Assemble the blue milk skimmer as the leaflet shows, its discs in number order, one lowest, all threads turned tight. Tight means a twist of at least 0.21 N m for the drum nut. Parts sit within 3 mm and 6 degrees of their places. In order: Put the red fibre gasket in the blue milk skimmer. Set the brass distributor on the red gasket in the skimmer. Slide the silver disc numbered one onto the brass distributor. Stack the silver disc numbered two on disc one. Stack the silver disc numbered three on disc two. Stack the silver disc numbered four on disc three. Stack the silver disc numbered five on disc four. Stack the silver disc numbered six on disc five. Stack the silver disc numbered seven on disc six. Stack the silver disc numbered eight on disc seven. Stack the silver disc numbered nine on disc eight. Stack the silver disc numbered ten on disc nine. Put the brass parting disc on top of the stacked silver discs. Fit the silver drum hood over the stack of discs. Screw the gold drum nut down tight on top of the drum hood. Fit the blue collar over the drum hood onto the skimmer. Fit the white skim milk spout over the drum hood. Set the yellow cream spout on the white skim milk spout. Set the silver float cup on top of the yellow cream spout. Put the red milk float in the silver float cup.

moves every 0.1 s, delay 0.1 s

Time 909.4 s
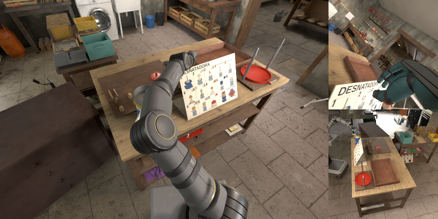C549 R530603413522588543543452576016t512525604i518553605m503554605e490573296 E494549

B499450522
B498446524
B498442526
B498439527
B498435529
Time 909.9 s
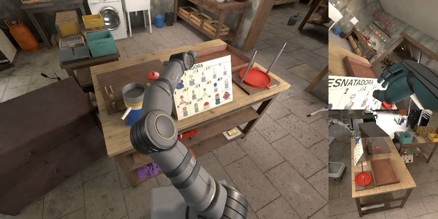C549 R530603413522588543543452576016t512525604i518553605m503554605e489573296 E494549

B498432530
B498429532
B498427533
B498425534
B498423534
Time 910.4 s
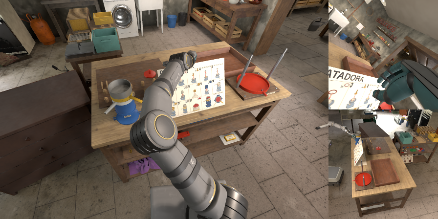C549 R530603413522588543543452576016t512525604i518553605m503554605e488573296 E494549

B499422534
B499421535
B498420536
B498420536
B498420535
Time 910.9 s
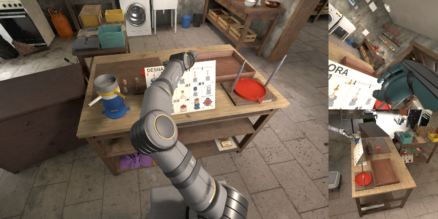C549 R530603413522588543543452576016t512525604i518553605m503554605e488573296 E494549

B498421535
B498421535
B498423535
B498425534
B498427532
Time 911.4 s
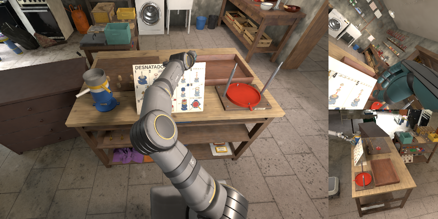C549 R530603413522588543543452576016t512525604i518553605m503554605e488573296 E494549

B499429531
B499432530
B498435529
B498439527
B498442526
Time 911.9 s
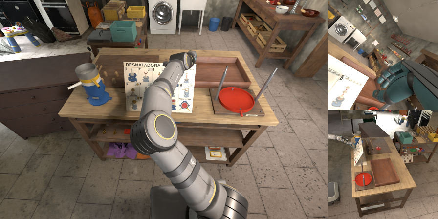C549 R530603413522588543543452576016t512525604i518553605m503554605e489573296 E494549

B498446524
B498450522
B499455520
B499460518
B499465516
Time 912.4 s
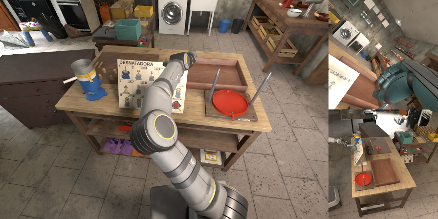C549 R530603413522588543543452576016t512525604i518553605m503554605e489573296 E494549

B499470514
B499475511
B499480509
B499486506
B499491504
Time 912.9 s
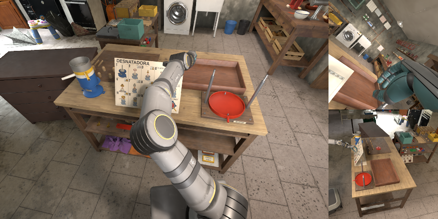C549 R530603413522588543543452576016t512525604i518553605m503554605e491573296 E494549

hold
B500496502
B500493503
B499487506
B499481508
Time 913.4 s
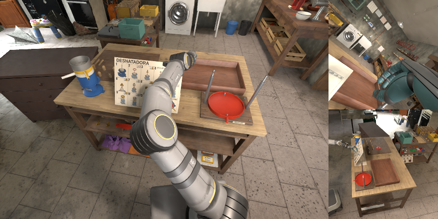C549 R530603413522588543543452576016t512525604i518553605m503554605e491573296 E494549

B499475511
B499470514
B499465516
B499460518
B498455520
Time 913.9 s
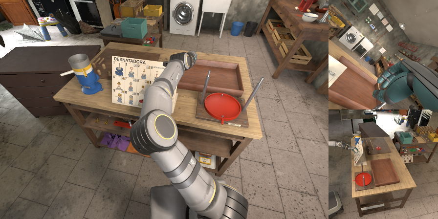C549 R530603413522588543543452576016t512525604i518553605m503554605e490573296 E494549

B498450522
B498446524
B498442526
B498438528
B498435530
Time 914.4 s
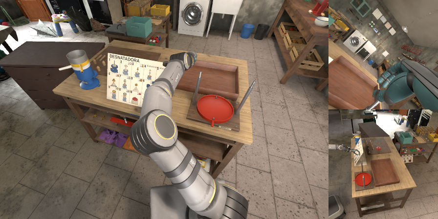C549 R530603413522588543543452576016t512525604i518553605m503554605e489573296 E494549

B499432531
B499429532
B498426533
B498424534
B498423535
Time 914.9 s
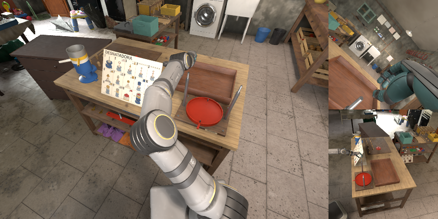C549 R530603413522588543543452576016t512525604i518553605m503554605e488573296 E494549

B499422536
B498421536
B498420536
B498420536
B499420536
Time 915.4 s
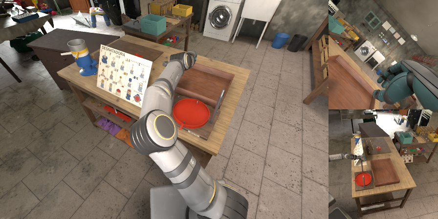C549 R530603413522588543543452576016t512525604i518553605m503554605e488573296 E494549

B499421536
B498422535
B498424534
B498426533
B498428533
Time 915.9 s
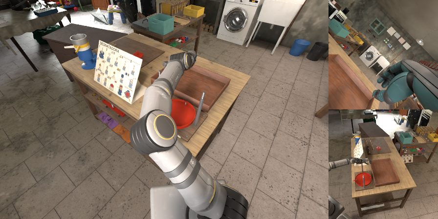C549 R530603413522588543543452576016t512525604i518553605m503554605e488573296 E494549

B498430532
B498433530
B498437528
B499441527
B499445525
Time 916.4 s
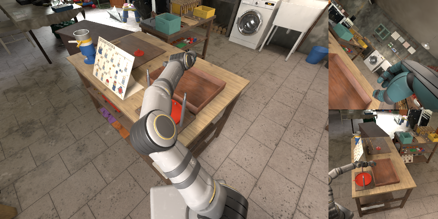C549 R530603413522588543543452576016t512525604i518553605m503554605e489573296 E494549

B498449523
B498453521
B499458519
B499463517
B498468514
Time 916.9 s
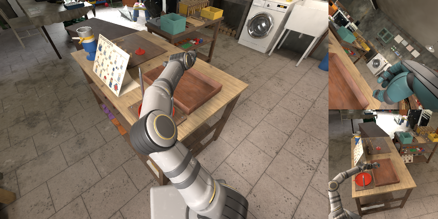C549 R530603413522588543543452576016t512525604i518553605m503554605e489573296 E494549

B498473512
B499479510
B500484507
B500490504
hold
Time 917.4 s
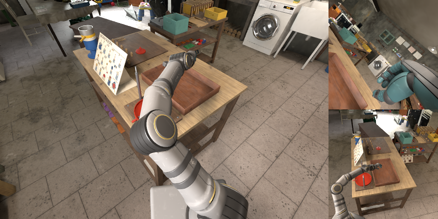C549 R530603413522588543543452576016t512525604i518553605m503554605e491573296 E494549

B500498502
B500496503
B501492504
B501488506
B502485508
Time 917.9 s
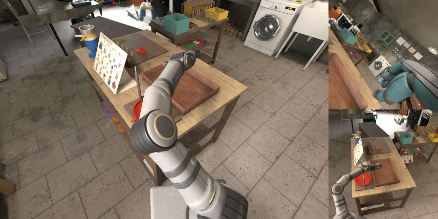C549 R530603413522588543543452576016t512525604i518553605m503554605e491573296 E494549

B502481511
B502478512
B503474514
B503471516
B504467519
